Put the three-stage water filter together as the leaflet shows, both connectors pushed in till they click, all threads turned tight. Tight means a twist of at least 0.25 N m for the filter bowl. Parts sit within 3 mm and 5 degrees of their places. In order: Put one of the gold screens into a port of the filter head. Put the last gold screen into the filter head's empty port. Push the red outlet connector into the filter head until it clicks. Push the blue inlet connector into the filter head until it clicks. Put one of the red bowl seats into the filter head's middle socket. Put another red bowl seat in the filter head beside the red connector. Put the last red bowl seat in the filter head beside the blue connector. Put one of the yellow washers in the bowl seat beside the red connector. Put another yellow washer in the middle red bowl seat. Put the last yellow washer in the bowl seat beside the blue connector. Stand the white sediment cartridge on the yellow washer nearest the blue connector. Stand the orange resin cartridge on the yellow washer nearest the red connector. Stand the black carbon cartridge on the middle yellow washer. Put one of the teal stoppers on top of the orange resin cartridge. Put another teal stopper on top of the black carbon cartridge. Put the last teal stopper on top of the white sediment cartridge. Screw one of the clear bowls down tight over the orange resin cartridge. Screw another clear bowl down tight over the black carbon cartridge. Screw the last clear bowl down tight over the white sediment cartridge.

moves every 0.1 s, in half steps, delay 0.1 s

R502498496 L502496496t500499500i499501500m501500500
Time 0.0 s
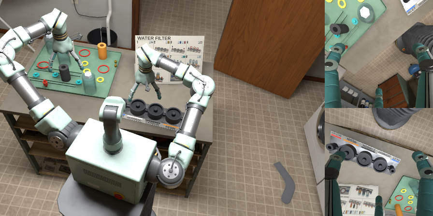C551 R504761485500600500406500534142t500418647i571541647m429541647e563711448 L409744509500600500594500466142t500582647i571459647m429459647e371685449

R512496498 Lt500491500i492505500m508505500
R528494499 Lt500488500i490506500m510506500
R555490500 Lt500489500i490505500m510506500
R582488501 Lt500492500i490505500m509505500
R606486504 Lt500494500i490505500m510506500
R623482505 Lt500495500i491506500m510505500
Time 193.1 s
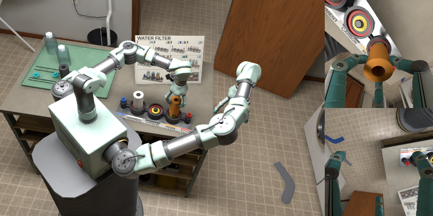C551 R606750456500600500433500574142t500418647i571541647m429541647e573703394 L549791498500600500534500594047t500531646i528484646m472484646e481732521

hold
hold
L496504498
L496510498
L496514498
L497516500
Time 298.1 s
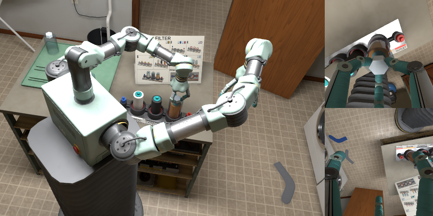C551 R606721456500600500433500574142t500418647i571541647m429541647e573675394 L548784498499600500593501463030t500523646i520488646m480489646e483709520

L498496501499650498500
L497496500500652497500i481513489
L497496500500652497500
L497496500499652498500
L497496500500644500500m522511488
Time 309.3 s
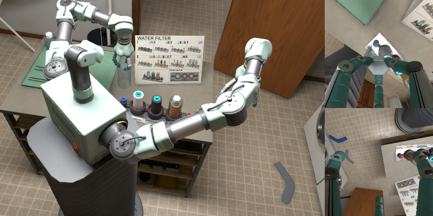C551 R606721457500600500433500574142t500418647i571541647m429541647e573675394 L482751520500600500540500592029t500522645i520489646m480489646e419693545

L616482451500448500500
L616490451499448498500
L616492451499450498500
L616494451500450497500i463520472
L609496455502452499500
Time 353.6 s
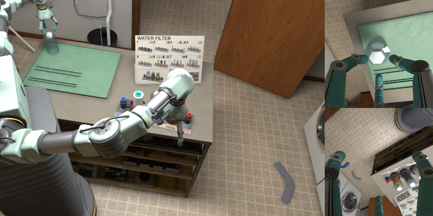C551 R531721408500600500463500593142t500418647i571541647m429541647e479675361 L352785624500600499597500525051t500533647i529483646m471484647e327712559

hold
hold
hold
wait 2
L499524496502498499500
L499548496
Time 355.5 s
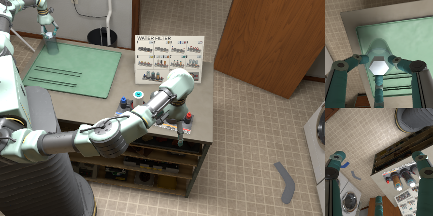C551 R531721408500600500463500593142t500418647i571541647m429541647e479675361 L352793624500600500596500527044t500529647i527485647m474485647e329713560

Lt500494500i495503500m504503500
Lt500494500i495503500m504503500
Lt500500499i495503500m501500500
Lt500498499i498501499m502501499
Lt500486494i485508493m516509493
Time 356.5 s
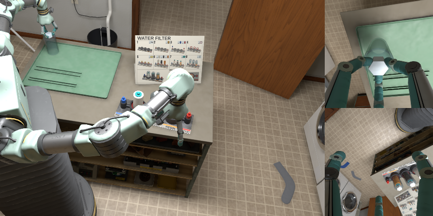C551 R531721408500600500463500593142t500418647i571541647m429541647e479675361 L352793624500600500596500527029t500521646i519488646m479487647e329713560

L519450479500490500500
L541446462500480500500
L564448443500468500500t500475487i471518481m530519480
L584454429501458502500t500472484i468519477m533521476
L593460421501452502500t500470482i465521473m536522472
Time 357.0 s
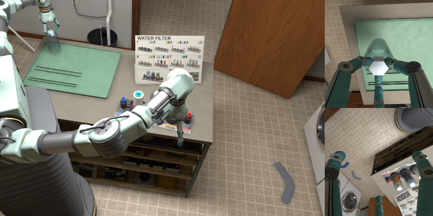C551 R531721408500600500463500593142t500418647i571541647m429541647e479675361 L360784617500600500591500541029t500521646i519489646m479487646e323713558

L600464417500448500500
L602466416500446500500m535522473
L603466415500446500500
L602466413500446500500
L602466413499448498500
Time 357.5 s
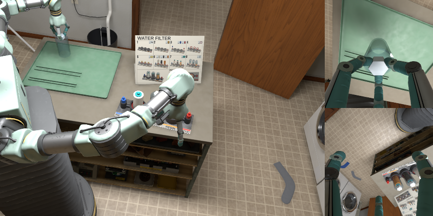C551 R531721408500600500463500593142t500418647i571541647m429541647e479675361 L381778602499600501571500570029t500521646i519489646m479487646e324712558

L602466413499448498500
L600466414499448498500
L602466413500446500500
L602468413498446501500
L602468413498446501500
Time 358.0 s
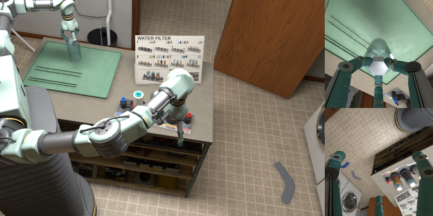C551 R531721408500600500463500593142t500418647i571541647m429541647e479675361 L399773587500600501545499589029t500521646i519489646m479487646e332709561

L600468414499446498500
L600466414499446498500e589470508
L600466414500448500500
L602466416500448500500
L603466415500448500500
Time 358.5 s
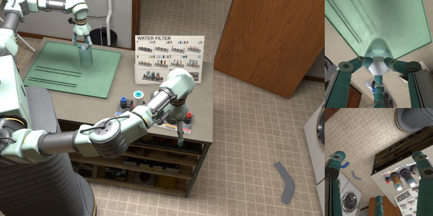C551 R531721408500600500463500593142t500418647i571541647m429541647e479675361 L422766569499600500507500600029t500521646i519489646m479487646e351703563

L603468415500446500500
L602468413500446500500
L600468414500446500500
L600466414500448500500
L602468413499448498500
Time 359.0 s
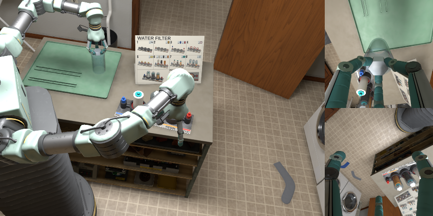C551 R531721408500600500463500593142t500418647i571541647m429541647e479675361 L440761555499600500475500597029t500521646i519489646m479487646e368700562

L602466413500448497500
L602468413500446497500
L600468414502446499500
L602468416500448500500
L602468416500448500500
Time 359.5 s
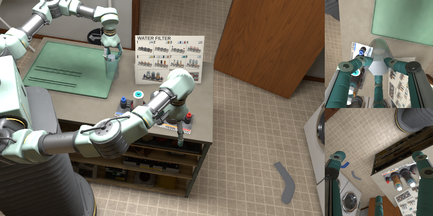C551 R531721408500600500463500593142t500418647i571541647m429541647e479675361 L463755537499600500439500579029t500521646i519489646m479487646e394698553

L602466416500448500500t500471483m535523473
L600468414500448500500
L600470414502448499500
L600474414500448497500
R496498498 L594482419500450497500
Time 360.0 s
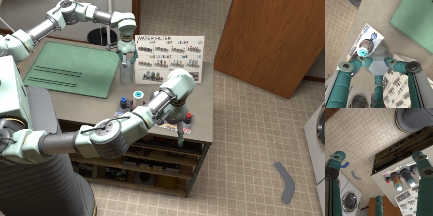C551 R531721408500600500463500593142t500418647i571541647m429541647e479675361 L482750523499600500417499556029t500521646i519489646m479488646e411696542

L585492427499454498500
L566506441500464500500
L543520461500476500500
L522524479502486499500
hold
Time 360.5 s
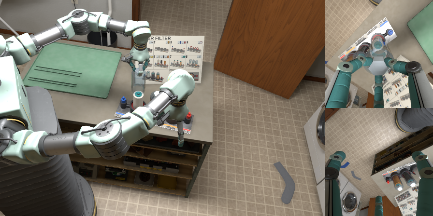C551 R531722408500600500463500593142t500418647i571541647m429541647e479675361 L497752510499600500405499532029t500521646i519489646m479488646e428697525

hold
hold
hold
hold
hold
hold
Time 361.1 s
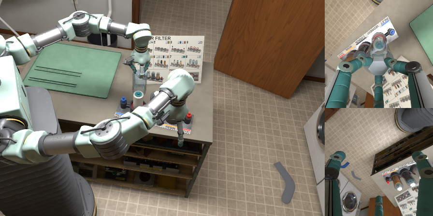C551 R531721408500600500463500593142t500418647i571541647m429541647e479675361 L498753510500600500405500531029t500521646i519489646m479488646e428698525

hold
L494498502
hold
hold
L494496500
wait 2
L493510498
L490526498
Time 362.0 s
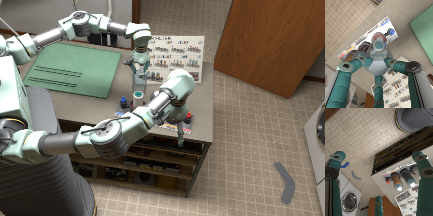C551 R531721408500600500463500593142t500418647i571541647m429541647e479675361 L497753510500600500405500531029t500521646i519489646m479488646e428698525

L490548498
L492564499
L494580500
L496592501m535524472
L496594501
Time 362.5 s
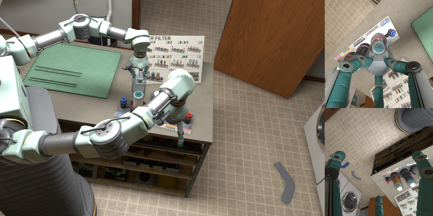C551 R531721408500600500463500593142t500418647i571541647m429541647e479675361 L497763510500600500405500531029t500521646i519489646m479488646e427704527

L494586500
L496566498
L496546498
hold
hold
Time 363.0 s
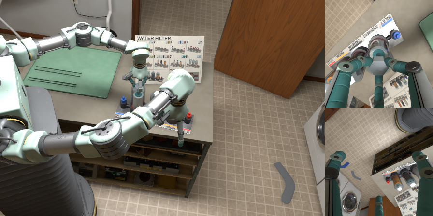C551 R531721408500600500463500593142t500418647i571541647m429541647e479675361 L497779510500600500405500531029t500521646i519489646m479488646e428714527

hold
hold
L496502501502500499500
L496504501
L496508501
L496508501
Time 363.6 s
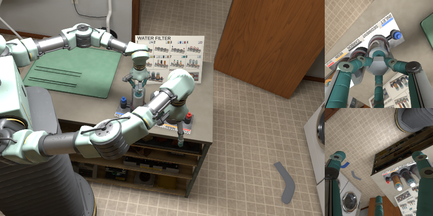C551 R531721408500600500463500593142t500418647i571541647m429541647e479675361 L497781510500600500405500531029t500521646i519489646m479488646e427716527

hold
hold
hold
hold
L496498501500544500500
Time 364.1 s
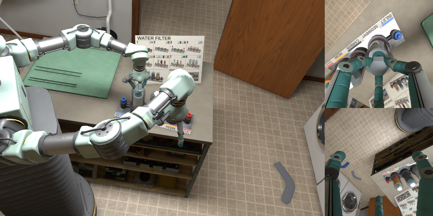C551 R531721408500600500463500593142t500418647i571541647m429541647e479675361 L497782510500600501405500531029t500521646i519489646m479488646e427716527

L496498501500586500500
L497498500500622500500
L497500500500636500500
L497500500501640502500
L497500500501642502500i467522473m536522472
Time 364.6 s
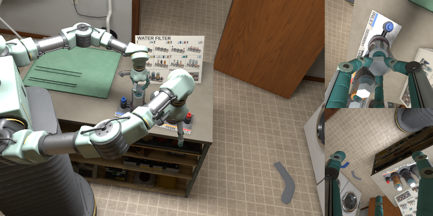C551 R531721408500600500463500593142t500418647i571541647m429541647e479675361 L497782510500600501441500581029t500521646i519488646m479489646e428715527

L497498500501642502500
L497498500498642501500
L497498500498642501500
L496498498500642500500
L497500497500642500500
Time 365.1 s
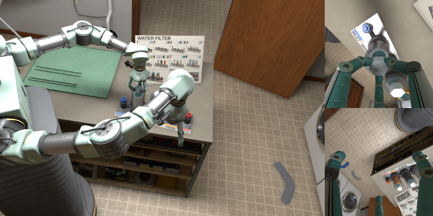C551 R531721408500600500463500593142t500418647i571541647m429541647e479675361 L497782510500600501533499595029t500521646i519489646m479489646e428711526

L497498497501642502500
L497498497501642502500
L496498498501642502500
L495500497501644502500
L495500497501644502500
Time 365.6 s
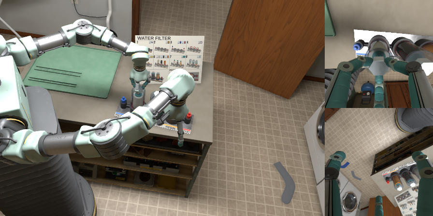C551 R531721408500600500463500593142t500418647i571541647m429541647e479675361 L497782510500600501596499527029t500521646i519489646m479489646e429709525

L495498497501644502500
L496498498500642503500
L496500498500642503500
L494500500501642502500
L494498500500642500500
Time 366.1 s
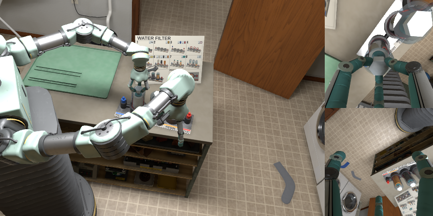C551 R531721408500600500463500593142t500418647i571541647m429541647e479675361 L497783510500600501570500429029t500521646i519489646m479489646e429707525

L494498500500642500500
L496500501501642502500
L496500501501642502500
L496498501501642502500
L496498501500642500500
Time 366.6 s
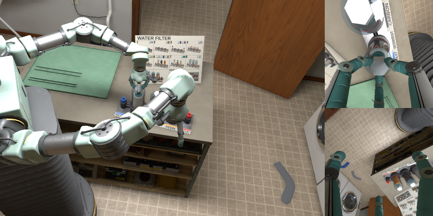C551 R531721408500600500463500593142t500418647i571541647m429541647e479675361 L497783510500600501491501400029t500521646i519489646m479489646e429706524

L497500503500642500500t499470484i467522474
L497500503500636500500
L497498503502600499500
L497498503502558499500
hold
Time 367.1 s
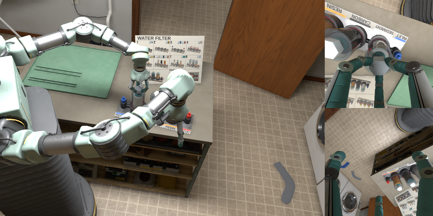C551 R531721408500600500463500593142t500418647i571541647m429541647e479675361 L497783510500600500417500444029t500522647i519490646m479489646e430705524

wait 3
L497500503t499477488i474518482m528517481
Lt500492497i490507496m511506496
Lt500501500i501500500m499500500
Lt500502500i501499500m498499500
Lt500502500i502498500m498498500
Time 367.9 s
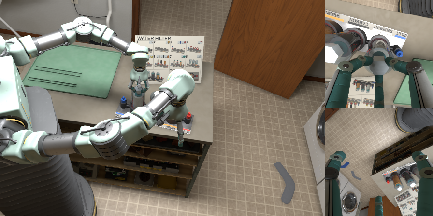C551 R531721408500600500463500593142t500418647i571541647m429541647e479675361 L497783510500600500415501447033t500524647i521489646m478488646e430704524

Lt500503500i503498500m497498500
Lt500508500i507495500m494496500
L497498500500500500500t500509499i506496500m496497500
Lt500505499i504497500
Lt500501500
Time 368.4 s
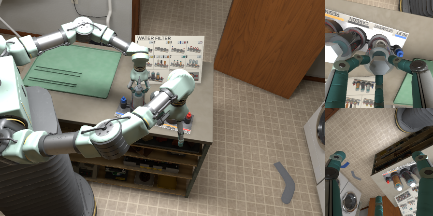C551 R531722408500600500463500593142t500418647i571541647m429541647e479675361 L497783510500600501415501447047t500532647i527485646m473485646e430705524

L496496498500498500500t500499500
L496494498500484500500
L496494498498464501500t500499500
L497494500497430500500
L496494501499396498500
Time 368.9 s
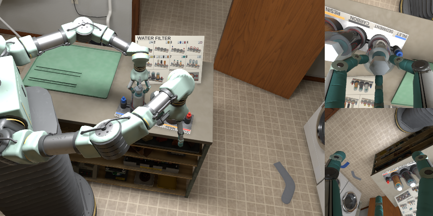C551 R531721408500600500463500593142t500418647i571541647m429541647e479675361 L497783510500600501419500441049t500533646i528484647m472484646e430705524

L496496501500374500500
L494496500500362500500
L496498501500358500500
L496498501500356500500
L496498501500356500500
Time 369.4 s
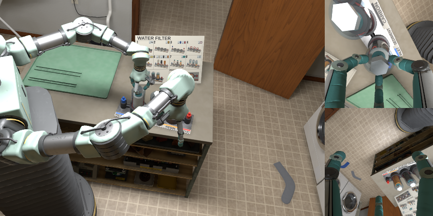C551 R531721408500600500463500593142t500418647i571541647m429541647e479675361 L497783510500600500486500401048t500532646i528484647m472484646e429705524

L497496500500356500500
L496496498500356500500
L496498498500356500500
L494498500500356500500
L496498501500356500500
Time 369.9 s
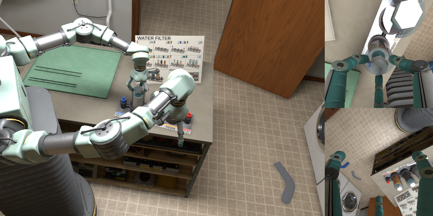C551 R531721408500600500463500593142t500418647i571541647m429541647e479675361 L497783510500600500580500440048t500532646i528484647m472484646e429707525

L496498501501356502500
L497498500501356502500
L496498498500356500500
L496496498502356499500
L494496500500354500500e503520497
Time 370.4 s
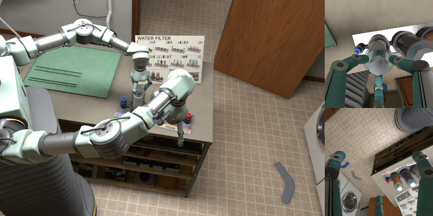C551 R531721408500600500463500593142t500418647i571541647m429541647e479675361 L497783510500600500597500524048t500532646i528484647m472484646e429708525

L496496501500354500500
L497498500500356500500
L497498500500356500500
L496498498500356500500
L497496500500356500500
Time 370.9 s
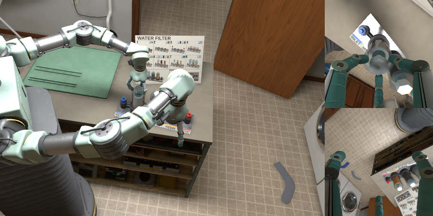C551 R531721408500600500463500593142t500418647i571541647m429541647e479675361 L497783510500600500525500597048t500532646i528484647m472484646e429711525

L494498500500356500500
L496498501500356500500
L494498500500356500500
L496498501500362500500
L497496500500400500500
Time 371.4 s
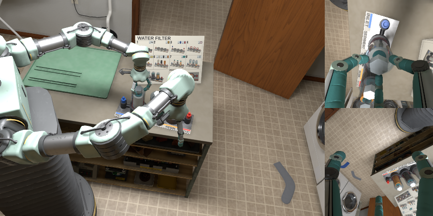C551 R531721408500600500463500593142t500418647i571541647m429541647e479675361 L497783510500600500441500581048t500532646i528484647m472484646e428713526

L497498500500442500500
hold
hold
hold
hold
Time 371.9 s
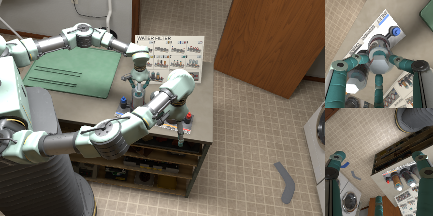C551 R531721408500600500463500593142t500418647i571541647m429541647e479675361 L497783510500600500412500547048t500532646i528484647m472484646e428714526

Lt500496500i496502500m503502500
Lm504502500
Lt500495500i496502500m504502500
Lt500495500i496502500m504502500
Lt500496500i496502500m504502500
Lt500495500i496502500m504502500
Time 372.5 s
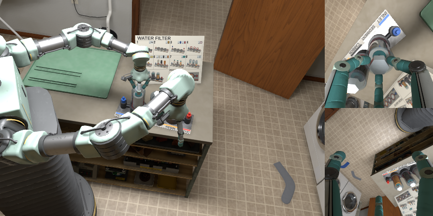C551 R531721408500600500463500593142t500418647i571541647m429541647e479675361 L497783510500600500412500547037t500526647i523487647m477487646e428714526

Lt500501500i496502500m504502500
Li500501500m504502500
Lt500495498i495503498m505503498
Lt500487496i486508494m513507494
L494496500500506500500t500485495i484509492m515509492
L494496500500544500500
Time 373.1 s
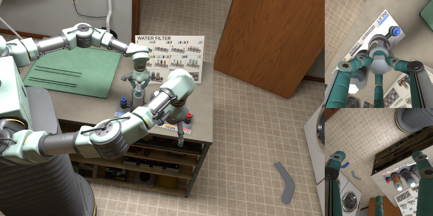C551 R531721408500600500463500593142t500418647i571541647m429541647e479675361 L497783510500600500412500547031t500524646i520488647m481489646e428714526

L496496498500588500500
L497496500500622500500t500488495
L497496500500640500500m515508492
L497496500499646498500
L497496500499648498500
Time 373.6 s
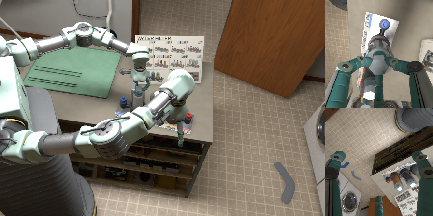C551 R531721408500600500463500593142t500418647i571541647m429541647e479675361 L497783510500600500458500591030t500524646i520488646m481489646e429713525

L497496500500648500500
L497496500500648500500
L497496500500648500500
L497496500500648500500
L496496501499648498500t500487495i484511492m516509492
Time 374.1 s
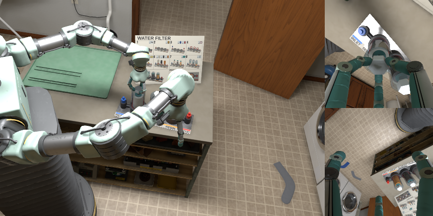C551 R531721408500600500463500593142t500418647i571541647m429541647e479675361 L497783510499600500554500584030t500523646i520487646m481488646e429710525

L496496501499648498500t500485494i482513490m518510490
L496496501499648498500t500484493i480514489m520512489
L497496500500650500500i479514488m521512488
L497496500500650500500t500484493
L498496501500648500500
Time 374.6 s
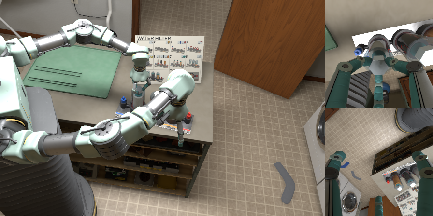C551 R531721408500600500463500593142t500418647i571541647m429541647e479675361 L497783510500600500600500499030t500523646i520487646m481488646e429708525

L498496501499648498500
L498496501499648498500
L498496501499648498500
L497496500499648498500
L497496500500648497500m521511488
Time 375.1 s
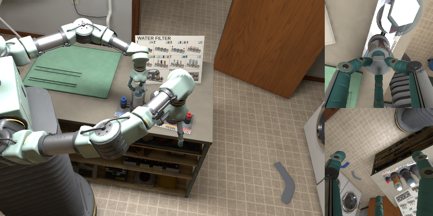C551 R531721408500600500463500593142t500418647i571541647m429541647e479675361 L497783510500600500544500410030t500523646i519487646m480488646e429706524

L497496500502650499500
L497496500500650500500
L497496500500650500500i480514488m522510488
L497496500500648500500
L499496498499640498500
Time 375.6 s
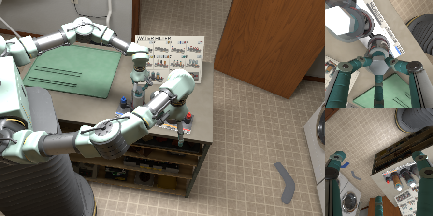C551 R531721408500600500463500593142t500418647i571541647m429541647e479675361 L497783510500600500456500410030t500523646i519487646m481488646e430705524

L499496498499604498500
hold
L499496498500526500500
hold
hold
